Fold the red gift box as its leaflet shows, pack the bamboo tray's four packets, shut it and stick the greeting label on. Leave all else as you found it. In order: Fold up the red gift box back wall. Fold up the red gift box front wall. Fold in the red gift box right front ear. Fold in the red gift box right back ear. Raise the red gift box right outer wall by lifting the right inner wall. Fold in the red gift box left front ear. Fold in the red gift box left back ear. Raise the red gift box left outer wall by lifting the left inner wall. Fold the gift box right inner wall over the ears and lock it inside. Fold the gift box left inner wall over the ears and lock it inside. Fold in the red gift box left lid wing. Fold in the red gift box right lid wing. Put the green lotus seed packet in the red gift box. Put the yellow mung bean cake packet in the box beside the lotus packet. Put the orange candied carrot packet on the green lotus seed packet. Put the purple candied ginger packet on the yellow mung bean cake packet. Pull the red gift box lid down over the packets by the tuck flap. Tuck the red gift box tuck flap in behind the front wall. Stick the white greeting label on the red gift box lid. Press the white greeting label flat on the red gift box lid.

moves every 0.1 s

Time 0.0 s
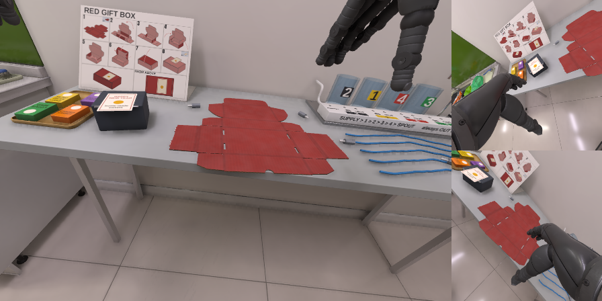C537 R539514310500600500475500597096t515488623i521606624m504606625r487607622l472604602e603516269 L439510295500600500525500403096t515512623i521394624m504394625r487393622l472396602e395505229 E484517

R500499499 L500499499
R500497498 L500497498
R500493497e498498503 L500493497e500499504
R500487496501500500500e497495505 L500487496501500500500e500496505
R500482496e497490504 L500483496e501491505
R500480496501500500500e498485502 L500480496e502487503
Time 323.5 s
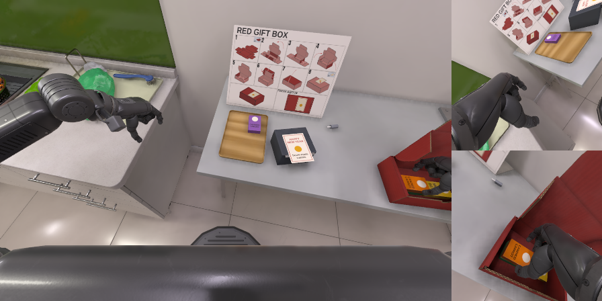C559 R647633299500600501516499599042t515508624i515585625m506544574r490541565l478540558e609604209 L436614333500600500442500419047t515495625i515411625m506456574r490460566l478461559e364572262 E500558

R491466474
R483476470500498500500
R471485479500496500500l501499501
R459491498500492499500
R448495515500490499500
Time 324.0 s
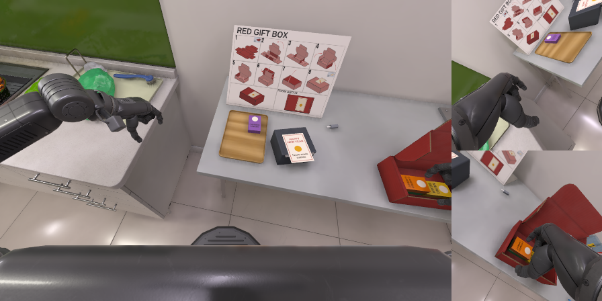C559 R637622289501600501511498599042t515508624i515585625m506544574r490541566l479539560e605604201 L436613333500600500442500419047t515495625i515411625m506456574r490460566l478461559e364572262 E500558

R443497524500489499500
R443498528501489499500
R445498531501488499500
R448498535502486499500
R453498541502484498500
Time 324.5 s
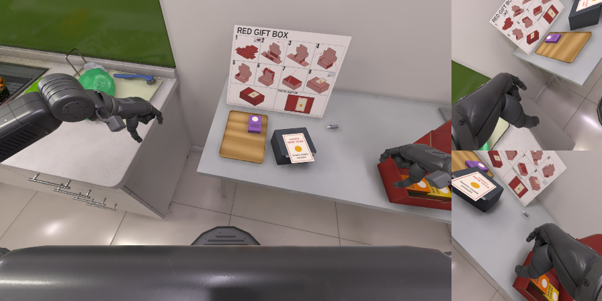C559 R611621302503600503491497600042t515508624i515585625m506544574r490541566l479539560e608604207 L437614333500600500442500419047t515495625i515411625m506456574r490460566l478461559e364572262 E500558

R456498546502482498500
R459498549502481498500
R459499550503480498500
R461499550503480498500
R460499549503480498500e504494558
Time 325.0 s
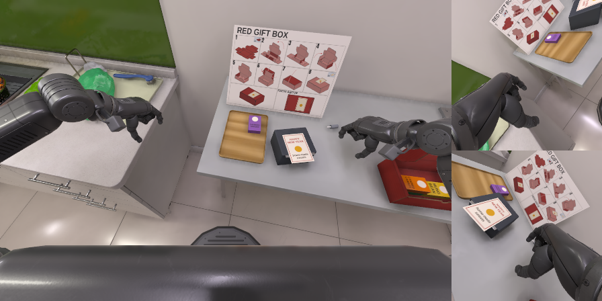C559 R590621325506600507460496592042t515508624i515585625m506544574r490541566l479539560e618598230 L436614333500600500442500419047t515495625i515411625m506456574r490460566l478461559e364572262 E500558

R460498549503481498500e494502560
R456499545503479498500e484510559
R452500541503476497500e478512556
R447501535503474497500
R444502531504472497500
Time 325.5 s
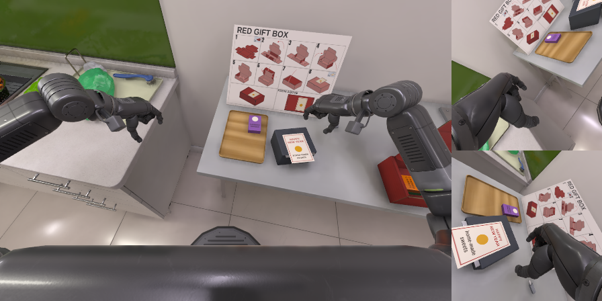C559 R569621346507599513429496570042t515508624i515585625m506544574r490541566l479539560e611601258 L437614333500600500442500419047t515495625i515411625m506456574r490460566l478461559e364572262 E500558

R443503528504472497500
R443503527504472497500
R444505525503473497500
R445510524503474497500
R449518521503478497500
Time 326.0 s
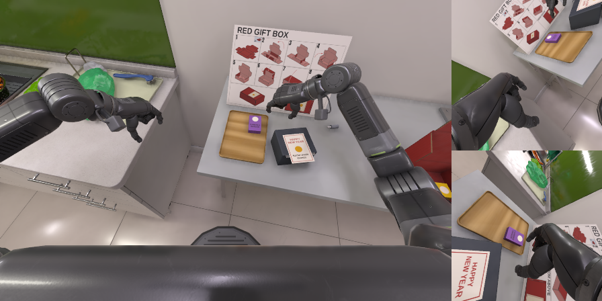C559 R542624360505598521405498531042t515508624i515585625m506544574r490541566l479539560e595602280 L437614333500600500442500419047t515495625i515411625m506456574r490460566l478461559e364572261 E500558

R451527519503481498500
R462526513502487498500
R480515506
hold
hold
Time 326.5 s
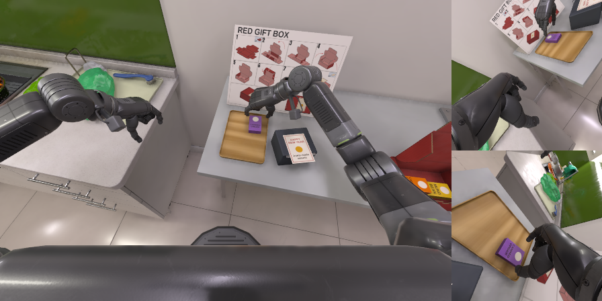C559 R526634366504597524401501512042t515508624i515585625m506544574r490541566l479539560e583603288 L437614333500600500442500419047t515495625i515411625m506456574r490460566l478461559e365572261 E500558

hold
R500510499t500498500i500502500
R498520499
R498525499
R500520499
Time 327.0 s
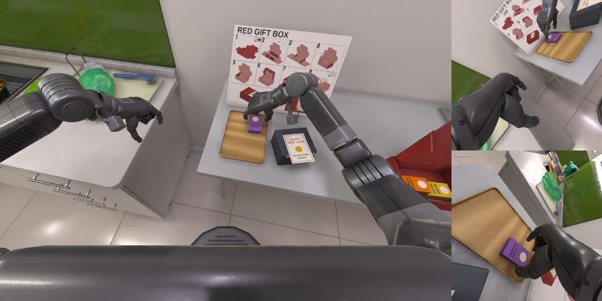C559 R526640366503597524401500513044t515507624i515587625m506544574r490541566l479539560e582605287 L437614333500600500442500419047t515495625i515411625m506456574r490460566l478461559e364572261 E500558

R501517499
R501515499
R501509499
hold
hold
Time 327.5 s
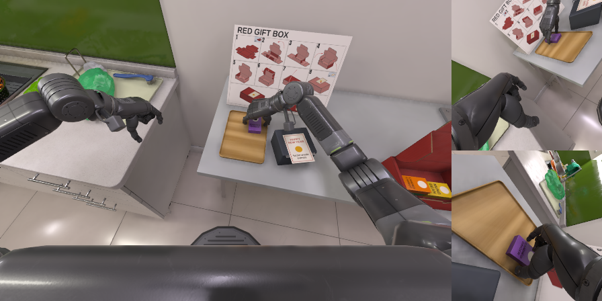C559 R526646366503597524401500513044t515506624i515587625m506544574r490541566l479539560e581607285 L437614333500600500442500419047t515495625i515411625m506456574r490460566l478461559e364572261 E500558

hold
Rt500506500i500494500
Rt500512500i500488500
Rt500512500i500488500
Rt500502500i500498500
Rt501505500i501495500m500500499r500500498l500501498
Rt501510499i501490499m500500497r500500497l500500497
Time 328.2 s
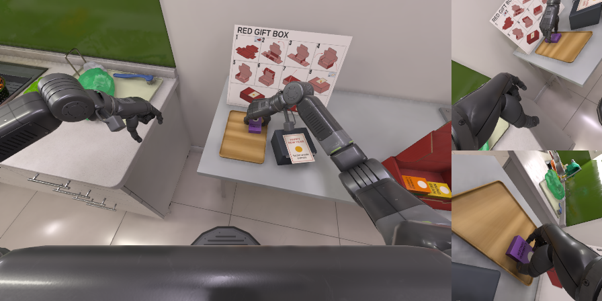C559 R526646366503597524401500513030t515515624i515578625m506544573r490541565l479539559e581607285 L437614333500600500442500419047t515495625i515411625m506456574r490460566l478461559e364572261 E500558

Rt501513498i501487498l501500497
Rt500515498i501485498m500500497r500500497l501500497
R501492499t500515498m500500497r500500497
R501481499m500500497l500500498
R501470500i502485497m500500497r500500497l500500498
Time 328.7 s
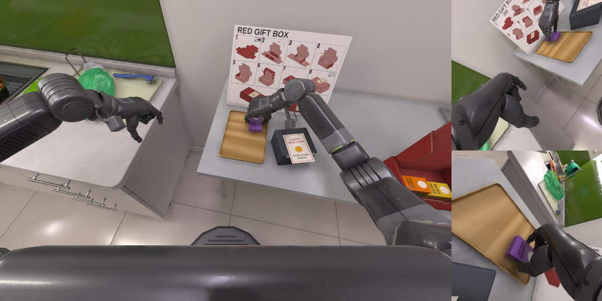C559 R526642366503597524401500513028t515517624i515576626m506544568r490540561l479539555e581606286 L437614333500600500442500419047t515495625i515411625m506456574r490460566l478461559e364572261 E500558

R500466500m500500497l500500498
R501472499
Rt501515497m500500497r500501497l500501498
R501495499
hold
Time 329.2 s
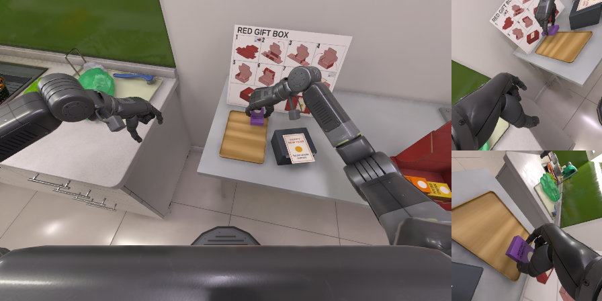C559 R526633366503597524401500513028t515517624i516576625m506544564r491541557l479540552e583603288 L437614333500600500442500419047t515495625i515411625m506456574r490460566l478461559e364572261 E500558

Rm500501498r499501499l500501499
R503497498
R518484492500505501500
R536472486500511501500t502515498r500501499l500501499
R549470480500518500500
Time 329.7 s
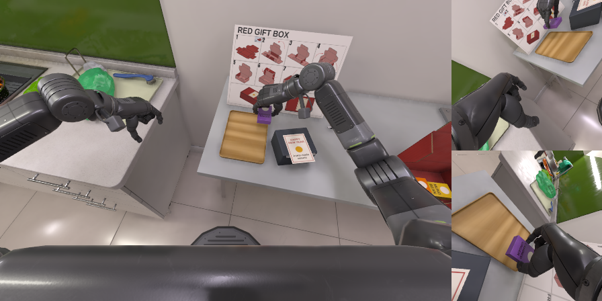C559 R535627363505597524402500522029t515517624i516576625m506545563r490542556l478542551e588603285 L437614333500600500442500419047t515495625i515411625m506456574r490460566l478461559e365572261 E500558

R554478477500522500500
R556487474500525500500
R556492473500527500500e536500457
R556495472500528500500e533498455
R557496472500528500500
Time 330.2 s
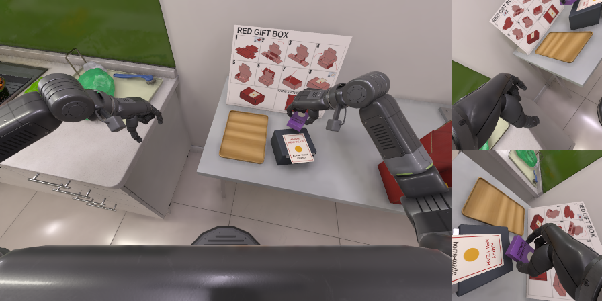C559 R561622350514597520421499561029t516516624i516576625m506545563r490542556l478542550e606602266 L437614333500600500442500419047t515495625i515411625m506456574r490460566l478461559e364572261 E500558

R555496471499527500500
R553497468499527500500
R548498461499524499500
R544499456500522499500e522482443
R541499452500520499500e515485441
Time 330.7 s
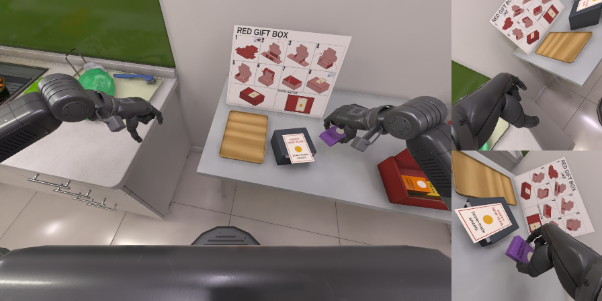C559 R586621332521597512453499588029t516516624i516576625m506545563r490542556l478542550e620595241 L436614333500600500442500419047t515495625i515411625m506456574r490460566l478461559e364572262 E500558

R539500452500519500500e505495440
R539501451499519500500e494505441
R540501451499520500500
R541500452499520499500
R543501453499520499500
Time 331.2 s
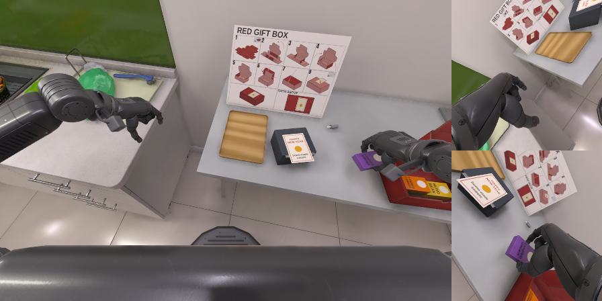C559 R605621308524597505483499599029t516516624i516576625m506545563r490542556l478542550e616597213 L436614333500600500442500419047t515495625i515411625m506456574r490460566l478461559e364572262 E500558

R548501460499516500500
R553502468499512500500
R558503475499509500500
R560503479499508500500
R561502480499508500500
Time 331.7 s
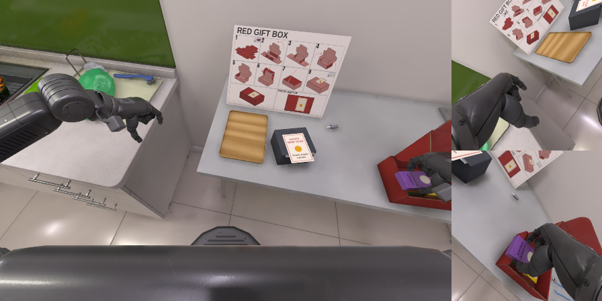C559 R632622293524597500502499600029t516516624i516576625m506545563r490542556l478542550e608599198 L437614333500600500442500419047t515495625i515411625m506456574r490460566l478461559e364572262 E500558

R561501480499507499500
R560501480499507499500
R559501482500507499500
R556502487500507500500
R548503496500506500500
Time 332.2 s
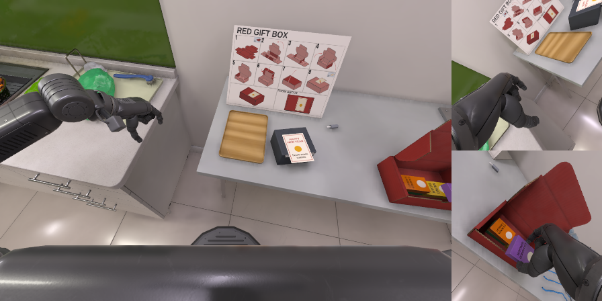C559 R660623284523597497513500599029t516516624i516576625m506545563r490542556l478542550e609597198 L436614333500600500442500419047t515495625i515411625m506456574r490460566l478461559e364572262 E500558

R534507514
R519512530500502499500
R508520534
R503525527
R500529515
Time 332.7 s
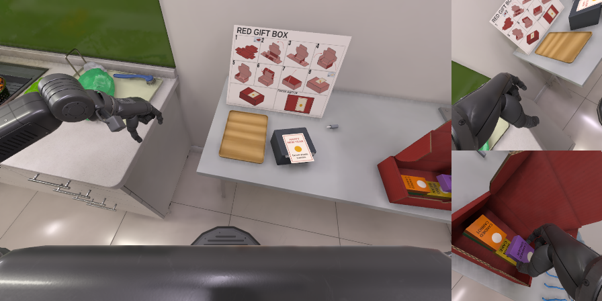C559 R668632295524597496516500599029t516516624i516576625m506545563r490542556l478542550e615596208 L436614333500600500442500419047t515495625i515411625m506456574r490460566l478461559e364572262 E500558

R499528506
R498526501
R499519501
R499511501
hold
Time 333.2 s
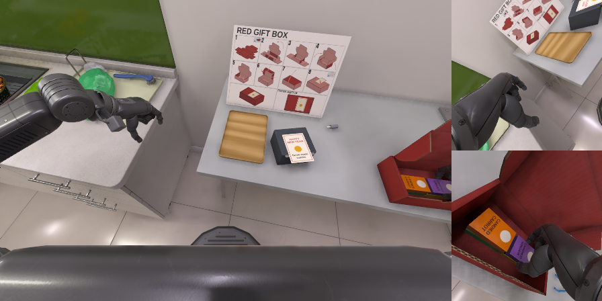C559 R668642296524597497516499599029t516516624i516576625m506545563r490542556l478542550e613599209 L436614333500600500442500419047t515495625i515411625m506456574r490460566l478461559e364572262 E500558

hold
Rt500512498i500490498
Rt500504500i500496500
Rt500499500i500501500
Rt501498500i501501500
Rt501498500i501501500
Rt500498500i500502500
Rt500495500i500505500m500499502r500499502l500499501
Rt500494500i500507500m500499505r500497503l501497503
Rm500498507r500498506l500499504
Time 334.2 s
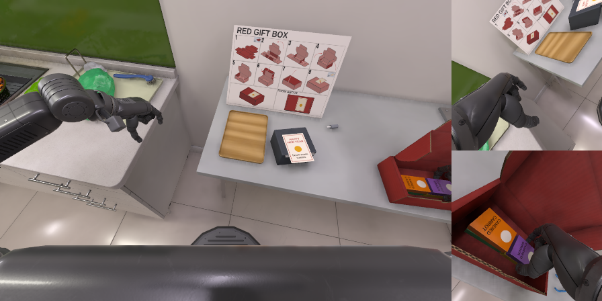C559 R668642296524597497516500599038t515511624i516582625m506544565r490541557l478541552e613599209 L436614333500600500442500419047t515495625i515411625m506456574r490460566l478461559e364572262 E500558

Ri500503500m500499507r500499504l501498504
R499496500i499501500m500500506r500500503l500499505
R499480500m500500504r500501504l501499504
R499463499500499500500m500500503l500500503
R496456492501495504500r500501503
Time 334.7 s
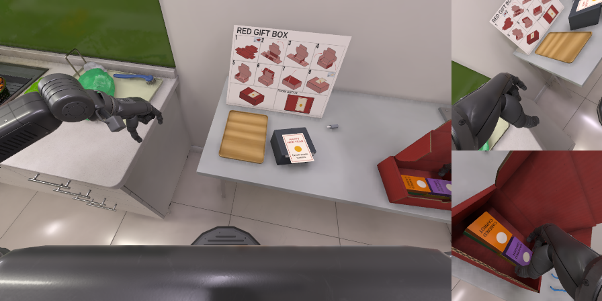C559 R668635296524597497516499599042t516508624i515585625m506543573r490541564l479539558e614597209 L436614333500600500442500419047t515495625i515411625m506456574r490460566l478461559e364572262 E500558

R493462481503489510500r500500502l500500501
R489470468506482517500
R487477463507478520500
R490486473506484514500
hold
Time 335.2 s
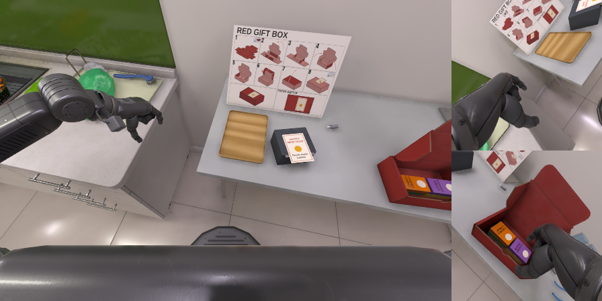C559 R663622284501600509491491599042t516508624i515585625m506543574r490541566l478539559e614595204 L436614333500600500442500419047t515495625i515411625m506456574r490460566l478461559e364572262 E500558

hold
hold
hold
hold
hold
R498500501
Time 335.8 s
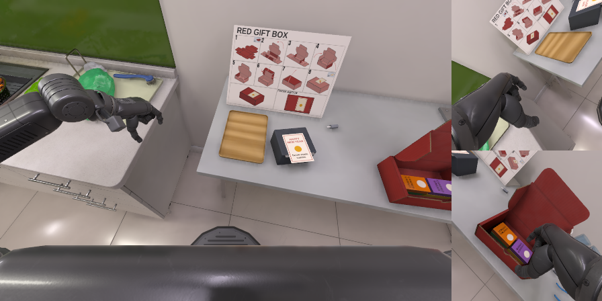C559 R662622283500600509490491599042t516508624i515585625m506543574r490541566l478539559e614595204 L436614333500600500442500419047t515495625i515411625m506456574r490460566l478461559e364572262 E500558

R497500502
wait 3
R499499501
hold
R498499501 B500499500
R498499502
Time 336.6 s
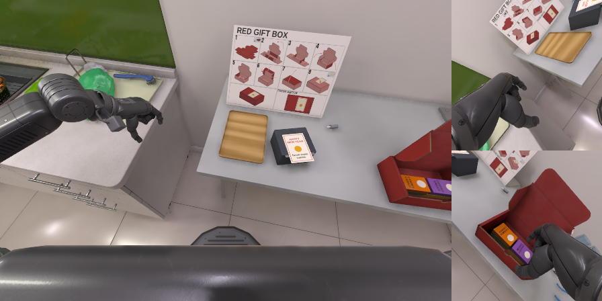C559 R662622283500600509490491599042t516508624i515585625m506543574r490541566l478539559e614595204 L436614333500600500442500419047t515495625i515411625m506456574r490460566l478461559e364572262 E500558

R497499502 B499498500
R497499502500499500500 B499498500
R496499502 B499497499
R496499502 B499497499
R495499504 B498496499
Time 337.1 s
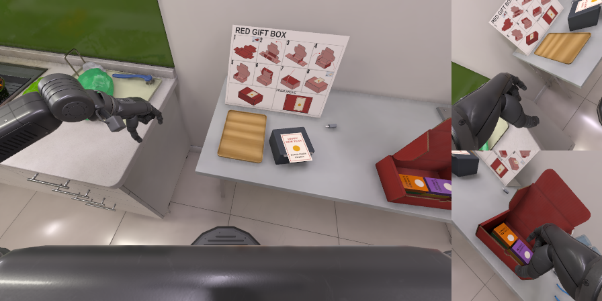C559 R661622284500600509490491599042t516508624i515585625m506543574r490541566l478539559e614595204 L436614333500600500442500419047t515495625i515411625m506456574r490460566l478461559e364572262 E500558

R495499504 B498496500
R494499503 B498496500
R494499503 B499496500
R493499504 B498495499
R493499505 B498494499
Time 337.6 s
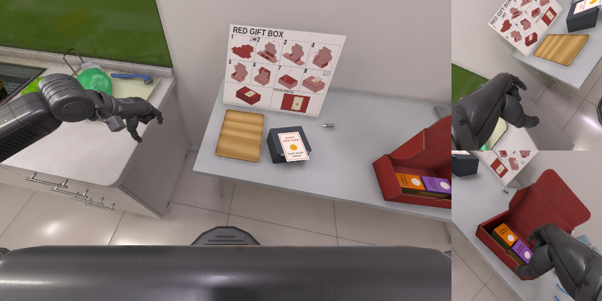C559 R658622285500600509490491599042t516508624i515585625m506543574r490541566l478539559e613596204 L437614333500600500442500419047t515495625i515411625m506456574r490460566l478461559e364572262 E500558

R492499505 B498494499
R492499504 B498494499
R491499505 B497493499
R491499505 B497493499
R491499505e500498498 B497492499
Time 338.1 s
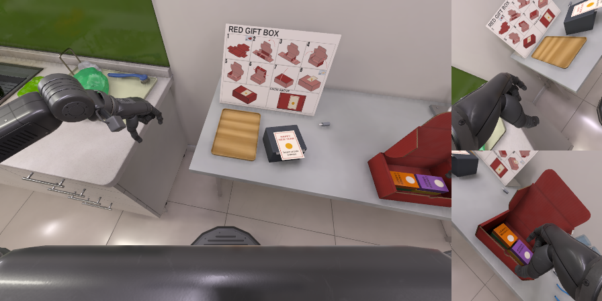C559 R654622287500600509490491599042t516508624i515585625m506543574r490541566l478539559e612597203 L436614333500600500442500419047t515495625i515411625m506456574r490460566l478461559e364572262 E500558

R490500505 B497492499
R490500506500499500500 B497492499
R489500506 B497491499
R488498507 B496491498
R488499506 B496490498
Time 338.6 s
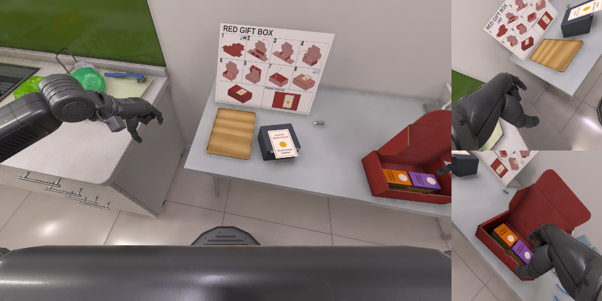C559 R650622290500600509489491599042t516508624i515585625m506543574r490541566l478539559e612597202 L437614333500600500442500419047t515495625i515411625m506456574r490460566l478461559e364572262 E500558

R488499506 B496490499
R487499507 B496490499
R487500508 B496490499
R487499507500499500500 B496489498
R487499507 B496489498
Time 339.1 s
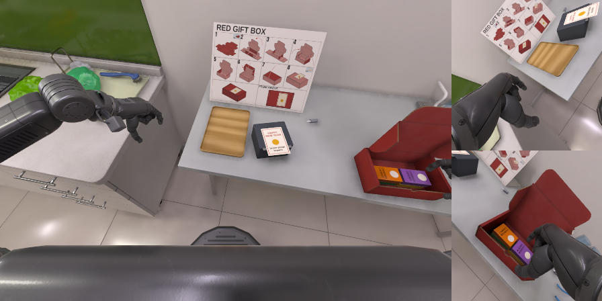C559 R644622293499600509488491599042t516508624i515585625m506543574r490541566l478539559e611598202 L437614333500600500442500419047t515495625i515411625m506456574r490460566l478461559e364572262 E500558

R486499507 B496489498
R485500507 B496488499
R485499508 B495487499
R485500508 B495487498
R485500508499499500500 B495488498
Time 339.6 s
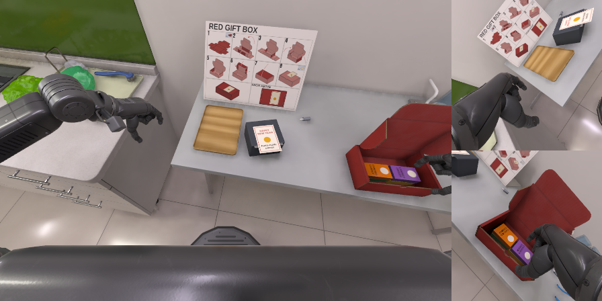C559 R637622296499600509488491599042t516508624i515585625m506543574r490541566l478539559e610599202 L436614333500600500442500419047t515495625i515411625m506456574r490460566l478461559e364572262 E500558

R483499508 B495487498
R483498509500499500500 B495487498
R483499508 B495486498
R484500509 B495486498
R483500509 B495486498
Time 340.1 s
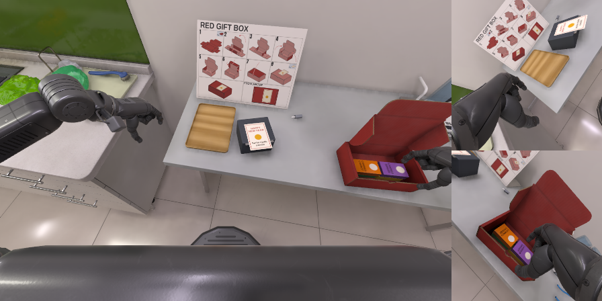C559 R629622300499600509487491599042t516508624i515585625m506543574r490541566l478539559e611600203 L437614333500600500442500419047t515495625i515411625m506456574r490460566l478461559e364572262 E500558

R483499509 B494486498
R481499509500499500500 B494485498
R482499509 B494485498
R482500509e503498503 B495485498
R482499509 B494485498
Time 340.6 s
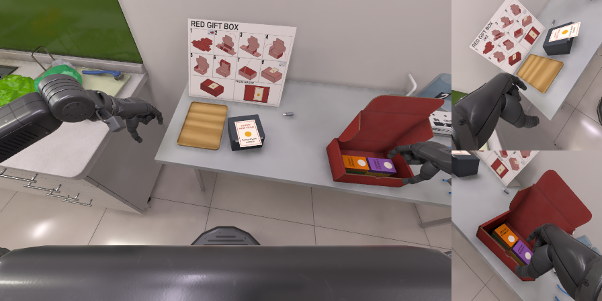C559 R621622304499600509486491599042t516508624i515585625m506543574r490541566l478539559e611600205 L437614333500600500442500419047t515495625i515411625m506456574r490460566l478461559e364572262 E500558

R481499509 B494485498
R481499509500499500500 B494484498
R480499509 B494484498
R480500510 B494484497
R481500509 B494484497
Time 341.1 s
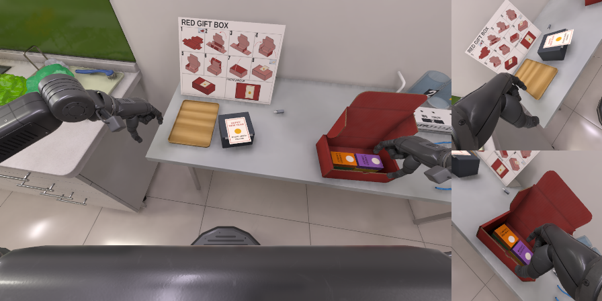C559 R611622308499600509485491599042t516508624i515585625m506543574r490541566l478539559e612599207 L436614333500600500442500419047t515495625i515411625m506456574r490460566l478461559e364572262 E500558

R479499510500499500500 B494483498
R480499510 B494483498
R480499510 B493484498
R480500509 B493484497
R478499509 B493483498
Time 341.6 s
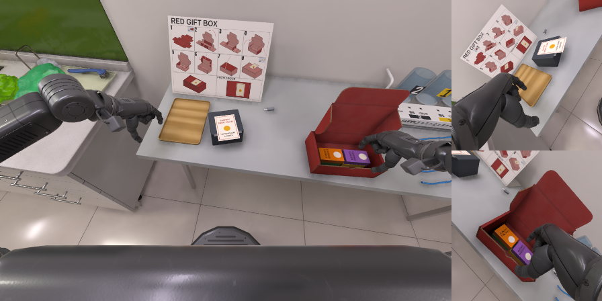C559 R602622313499600509484491598042t516508624i515585625m506543574r490541566l478539559e614600212 L436614333500600500442500419047t515495625i515411625m506456574r490460566l478461559e364572262 E500558

R479499509500499500500 B494483498
R480499510e506497511 B494483498
R479500510e506497512 B494483497
R479500509 B494483497
R478499509500499501500 B493483497
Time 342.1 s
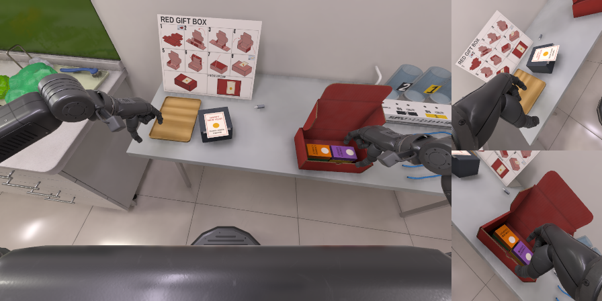C559 R592622317499600509483491598042t516508624i515585625m506543574r490541566l478539559e616598218 L437614333500600500442500419047t515495625i515411625m506456574r490460566l478461559e364572262 E500558

R479499509 B493483498
R479499509 B493483498
R479500508 B494483498
R479500509 B494482497
R479500509500499500500e501500517 B493482497
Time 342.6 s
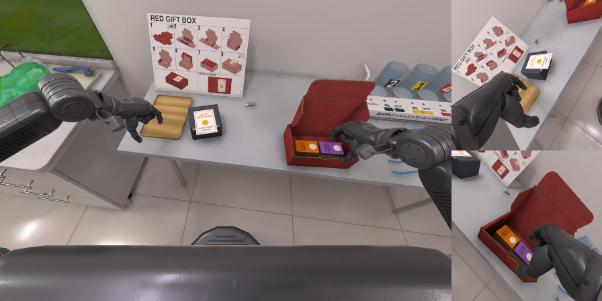C559 R581622322499600509483491598042t516508624i515585625m506543574r490541566l478539559e617599226 L437614333500600500442500419047t515495625i515411625m506456574r490460566l478461559e364572262 E500558

R480499509e501499518 B493483498
R480499508e499502518 B494483498
R479499508e496506519 B494483498
R479500509e495507519 B493483497
R479499509500499500500e494507520 B493483498
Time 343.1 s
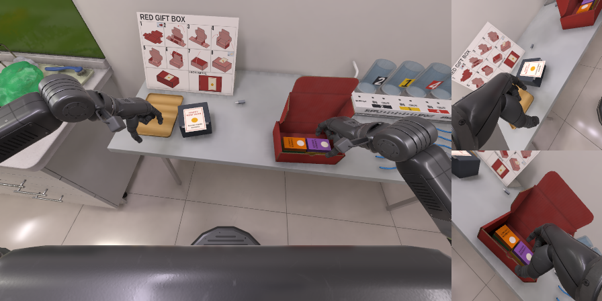C559 R571622326499600508482492598042t516508624i515585625m506543574r490541566l478539559e616601235 L437614333500600500442500419047t515495625i515411625m506456574r490460566l478461559e364572262 E500558

R479499508e493508519 B494483498
R480500508e491509519 B494483498
R480500509e490510518 B493484497
R479499509e489510519 B493484497
R479499508500499500500 B494484498
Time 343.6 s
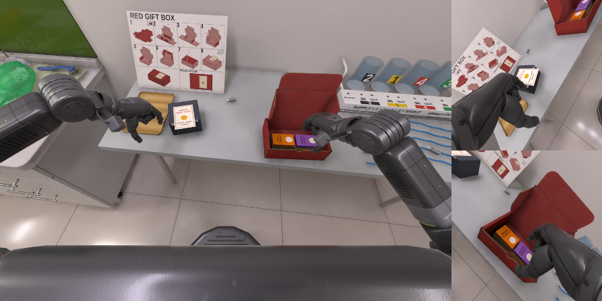C559 R561622330499600508481491598042t516508624i515585625m506543574r490541566l478539559e612605244 L437614333500600500442500419047t515495625i515411625m506456574r490460566l478461559e364572262 E500558

R480499507 B494483498
R481500508 B494483498
R481499508 B494484497
R480499507501499500500 B494484498
R480499507 B494485498
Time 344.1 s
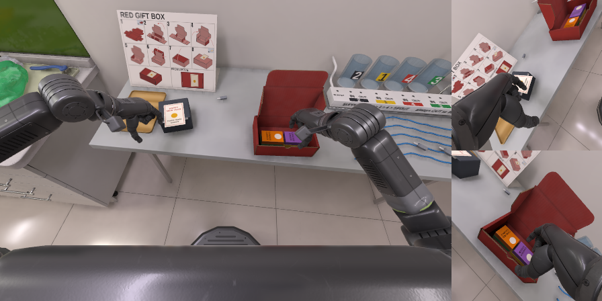C559 R552622334499600509480491598042t516508624i515585625m506543574r490541566l478539559e605610253 L437614333500600500442500419047t515495625i515411625m506456574r490460566l478461559e364572262 E500558

R481500507 B494485498
R481499507 B494485498
R481499507500499501500 B494485498
R483499506 B494485498
R483500506 B494485497
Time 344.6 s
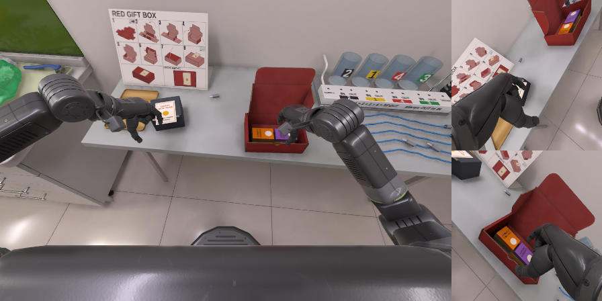C559 R543622337498600509479491597042t516508624i515585625m506543574r490541566l478539559e599613260 L437614333500600500442500419047t515495625i515411625m506456574r490460566l478461559e364572262 E500558

R483499506 B495485498
R482499506 B495486498
R483499506500499500500 B495486498
R484500506 B495487498
R484499506 B495487498
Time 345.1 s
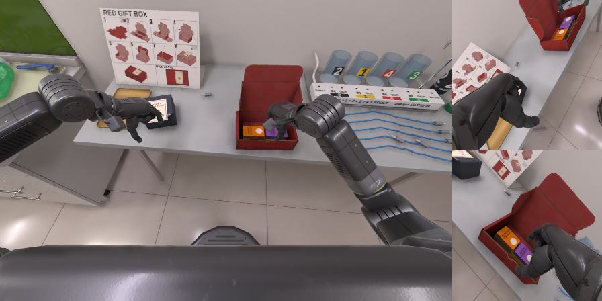C559 R534622340498600509478491597042t516508624i515585625m506543574r490541566l478539559e592615266 L437614333500600500442500419047t515495625i515411625m506456574r490460566l478461559e364572262 E500558

R484499505 B495487498
R484499505 B495487498
R486499505 B495487499
R485499505500499500500 B495487499
R486499505 B495488498
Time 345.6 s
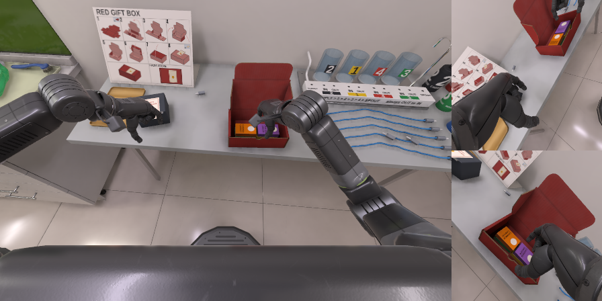C559 R526622343498600509478491597042t516508624i515585625m506543574r490541566l478539559e585616272 L437614333500600500442500419047t515495625i515411625m506456574r490460566l478461559e364572262 E500558

R486499504 B496489498
R488499504 B496489498
R487499505 B496489499
R487500504 B496489499
R488499503 B496490499
